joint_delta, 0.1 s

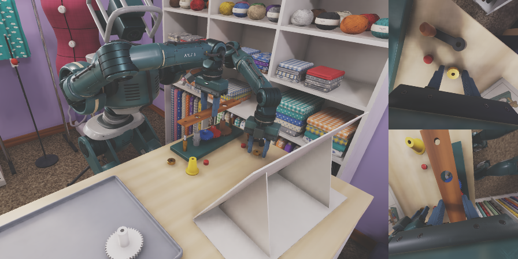R joints 120 6 -99 85 120 -88 -7, 410 47 139, 0 0 -100, -99 13 0, 41. L joints 109 12 -123 59 123 -76 136, 588 109 14, 0 -2 -100, 99 15 0, 42. Torso joints 278. Base. Camera 843 -605 520, -52 69 -51, 78 62 4

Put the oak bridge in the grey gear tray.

R516532516510511471489490 L500499500499500499500500 B500500500
